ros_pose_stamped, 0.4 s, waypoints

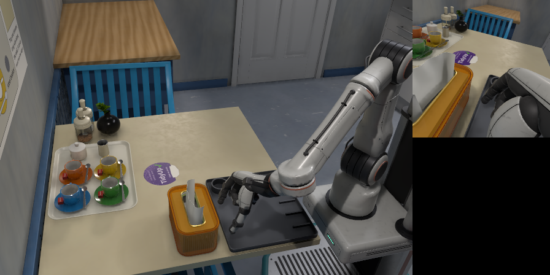R 525 41 799, 42 1 -91, 1 -100 0, 67, tips 21 6 177, 21 127 178, 9 62 105, -14 57 94, -30 55 84. Base. Camera 815 839 1655, -21 -79 -57, -97 24 3
pose: {position: {x: 0.5250, y: 0.0407, z: 0.7990}, orientation: {x: -0.977, y: -0.004, z: -0.213, w: 0.003}}
gripper: {position: 0.0673}
thumb: {thumb_x: 0.0213, thumb_y: 0.0058, thumb_z: 0.1767}
index: {index_x: 0.0210, index_y: 0.1270, index_z: 0.1783}
middle: {middle_x: 0.0086, middle_y: 0.0618, middle_z: 0.1054}
ring: {ring_x: -0.0142, ring_y: 0.0571, ring_z: 0.0937}
little: {little_x: -0.0300, little_y: 0.0552, little_z: 0.0844}
base: {forward: 0.0000, left: 0.0000, turn_left: 0.000}

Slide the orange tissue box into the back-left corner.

pose: {position: {x: 0.5681, y: 0.0416, z: 0.7991}, orientation: {x: -0.976, y: -0.009, z: -0.219, w: 0.000}}
gripper: {position: 0.0678}
thumb: {thumb_x: 0.0213, thumb_y: 0.0051, thumb_z: 0.1767}
index: {index_x: 0.0211, index_y: 0.1272, index_z: 0.1783}
middle: {middle_x: 0.0086, middle_y: 0.0619, middle_z: 0.1055}
ring: {ring_x: -0.0143, ring_y: 0.0571, ring_z: 0.0939}
little: {little_x: -0.0296, little_y: 0.0553, little_z: 0.0845}
base: {forward: -0.0001, left: -0.0001, turn_left: 0.000}
